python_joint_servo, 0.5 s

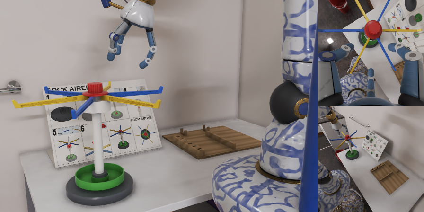R joints -49 -5 -16 101 -2 62 108, 429 222 1157, 32 19 -93, 27 -96 -11, 89, tips 0 -53 147, 46 27 147, -45 26 146. Torso joints 491. Base. Camera -266 741 1217, 72 -66 -22, -68 -73 -1
arm.servo_j([-0.850, -0.080, -0.287, 1.757, -0.033, 1.076, 1.883])
arm.gripper.move(0.089)
arm.move_thumb(0.000, -0.053, 0.147)
arm.move_index(0.046, 0.027, 0.147)
arm.move_middle(-0.045, 0.026, 0.146)
torso.move(0.491)
base.move(0.000, 0.000, 0.000)

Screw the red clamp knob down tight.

arm.servo_j([-0.854, -0.134, -0.275, 1.799, -0.059, 1.055, 1.863])
arm.gripper.move(0.090)
arm.move_index(0.045, 0.027, 0.147)
arm.move_middle(-0.046, 0.026, 0.146)
